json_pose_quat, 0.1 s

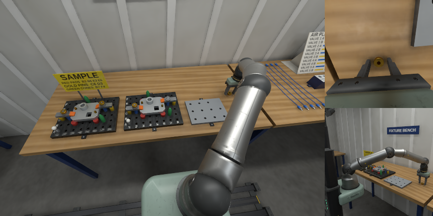R 610 -408 17, -1 0 -100, 0 100 0, 48. Base. Camera 8 141 666, 62 -7 -78, -12 -99 0
{"arm": {"position": [0.610, -0.408, 0.017], "rotation": [0.003, 0.001, -1.000, -0.001], "gripper": 0.048}, "base": [0.000, 0.000, 0.000]}

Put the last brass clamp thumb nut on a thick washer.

{"arm": {"position": [0.610, -0.408, 0.015], "rotation": [0.002, 0.001, -1.000, -0.001], "gripper": 0.008}}
